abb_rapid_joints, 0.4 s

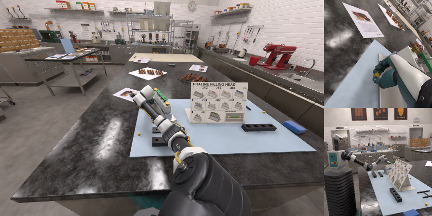R joints 34 43 73 13 -81 40, 511 -623 55, 0 0 -100, 58 -82 0, 7, tips 16 36 124, 25 56 125, 5 59 126, -10 40 59, -21 40 54. Torso joints 346. Base. Head -58 34. Camera 57 -81 563, 41 -70 -58, -85 -53 3
MoveAbsJ [34.4,43.4,73.3,13.5,-81.0,40.1], vmax, fine, tool0;
g_MoveTo 6.7;
Set_thumb [16.1,35.8,124.4];
Set_index [24.5,56.3,125.4];
Set_middle [5.3,58.9,125.9];
Set_ring [-9.6,39.9,59.3];
Set_little [-21.3,40.0,54.3];
Set_torso [346.0];
Set_base [0.0,0.0,0.0];
Set_head [-58.2,34.3];

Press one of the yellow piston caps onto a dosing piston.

MoveAbsJ [45.9,45.7,74.2,13.8,-91.9,34.0], vmax, fine, tool0;
g_MoveTo 0.0;
Set_thumb [16.1,52.4,118.4];
Set_index [22.6,49.1,122.9];
Set_middle [5.3,48.9,120.9];
Set_ring [-10.1,41.3,56.5];
Set_little [-21.6,41.9,51.0];
Set_base [0.0,0.1,0.0];
